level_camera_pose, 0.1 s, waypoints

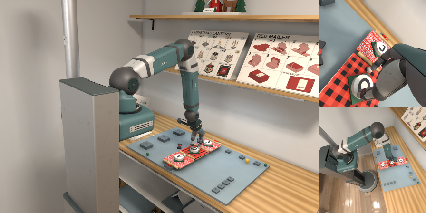R 249 633 1263, -7 100 -7, 72 10 68, 34, tips 15 11 125, 15 77 125, 6 43 74. Base. Camera 1582, 2 30 95, 100 -5 0
R562658566493600493572510568034t500500500i500500500m500500500 B500500500

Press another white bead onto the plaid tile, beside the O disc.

R561662565490599490572514568042i501516501
